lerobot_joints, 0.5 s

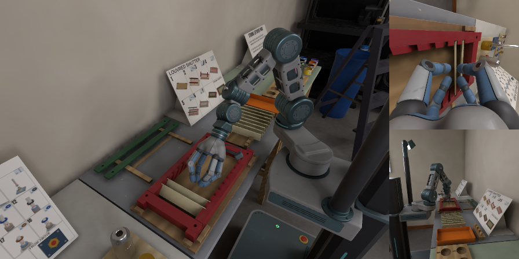R joints 43 -88 17 132 -30 -4 9, 364 300 75, 2 71 -70, 72 47 51, 26, tips 0 -23 157, 22 0 157, 0 22 157, -21 0 157. Torso joints 583. Base. Camera 84 774 696, 43 -68 -59, -84 -54 1
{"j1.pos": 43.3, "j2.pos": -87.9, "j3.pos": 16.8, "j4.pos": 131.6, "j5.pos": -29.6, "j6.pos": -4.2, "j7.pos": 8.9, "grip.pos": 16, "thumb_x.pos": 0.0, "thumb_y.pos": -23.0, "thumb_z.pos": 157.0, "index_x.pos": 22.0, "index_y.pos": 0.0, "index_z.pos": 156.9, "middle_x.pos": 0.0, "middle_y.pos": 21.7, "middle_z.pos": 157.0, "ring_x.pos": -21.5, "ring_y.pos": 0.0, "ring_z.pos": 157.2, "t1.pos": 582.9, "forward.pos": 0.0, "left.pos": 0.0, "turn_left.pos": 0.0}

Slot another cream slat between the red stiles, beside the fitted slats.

{"j1.pos": 51.7, "j2.pos": -84.8, "j3.pos": 2.0, "j4.pos": 137.0, "j5.pos": -28.8, "j6.pos": 17.3, "j7.pos": 3.7, "grip.pos": 12, "thumb_x.pos": 0.0, "thumb_y.pos": -21.6, "thumb_z.pos": 157.1, "index_x.pos": 21.9, "index_y.pos": 0.0, "index_z.pos": 157.1, "middle_x.pos": 0.0, "middle_y.pos": 21.7, "middle_z.pos": 157.2, "ring_x.pos": -21.1, "ring_y.pos": 0.0, "ring_z.pos": 157.4, "t1.pos": 582.8, "forward.pos": 0.1, "left.pos": 0.0, "turn_left.pos": 0.0}
